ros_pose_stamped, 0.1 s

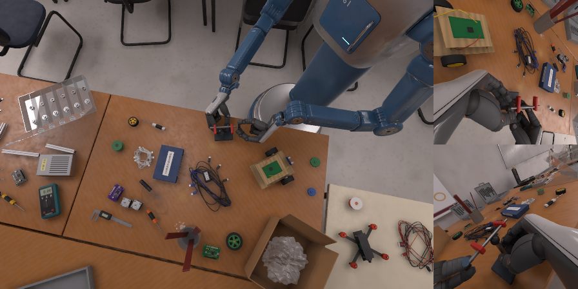R 635 -36 817, 18 85 -50, 98 -20 1, 7, tips 21 50 176, 33 77 178, 9 80 178, -15 61 80, -31 59 72. L 565 16 887, 54 -78 -32, -35 -55 76, 25, tips 21 -43 176, 33 -90 178, 9 -90 178, -14 -57 94, -30 -55 84. Camera 869 260 1977, -14 -21 -97, -83 55 0
right_pose: {position: {x: 0.6353, y: -0.0358, z: 0.8172}, orientation: {x: -0.669, y: -0.549, z: -0.390, w: 0.314}}
right_gripper: {position: 0.0070}
right_thumb: {thumb_x: 0.0210, thumb_y: 0.0499, thumb_z: 0.1758}
right_index: {index_x: 0.0334, index_y: 0.0768, index_z: 0.1778}
right_middle: {middle_x: 0.0092, middle_y: 0.0796, middle_z: 0.1776}
right_ring: {ring_x: -0.0146, ring_y: 0.0608, ring_z: 0.0797}
right_little: {little_x: -0.0310, little_y: 0.0592, little_z: 0.0722}
left_pose: {position: {x: 0.5649, y: 0.0159, z: 0.8869}, orientation: {x: 0.813, y: -0.016, z: 0.341, w: 0.472}}
left_gripper: {position: 0.0255}
left_thumb: {thumb_x: 0.0213, thumb_y: -0.0433, thumb_z: 0.1763}
left_index: {index_x: 0.0333, index_y: -0.0899, index_z: 0.1781}
left_middle: {middle_x: 0.0090, middle_y: -0.0903, middle_z: 0.1778}
left_ring: {ring_x: -0.0138, ring_y: -0.0570, ring_z: 0.0938}
left_little: {little_x: -0.0304, little_y: -0.0553, little_z: 0.0842}

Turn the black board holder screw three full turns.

right_pose: {position: {x: 0.6346, y: -0.0394, z: 0.8180}, orientation: {x: -0.676, y: -0.540, z: -0.394, w: 0.309}}
right_gripper: {position: 0.0000}
right_thumb: {thumb_x: 0.0224, thumb_y: 0.0646, thumb_z: 0.1710}
right_index: {index_x: 0.0324, index_y: 0.0703, index_z: 0.1747}
right_middle: {middle_x: 0.0082, middle_y: 0.0719, middle_z: 0.1744}
right_ring: {ring_x: -0.0150, ring_y: 0.0613, ring_z: 0.0794}
right_little: {little_x: -0.0304, little_y: 0.0592, little_z: 0.0721}
left_pose: {position: {x: 0.5659, y: 0.0147, z: 0.8872}, orientation: {x: 0.795, y: 0.007, z: 0.297, w: 0.529}}
left_gripper: {position: 0.0251}
left_thumb: {thumb_x: 0.0213, thumb_y: -0.0438, thumb_z: 0.1764}
left_index: {index_x: 0.0338, index_y: -0.0896, index_z: 0.1781}
left_ring: {ring_x: -0.0139, ring_y: -0.0570, ring_z: 0.0939}
left_little: {little_x: -0.0298, little_y: -0.0548, little_z: 0.0835}
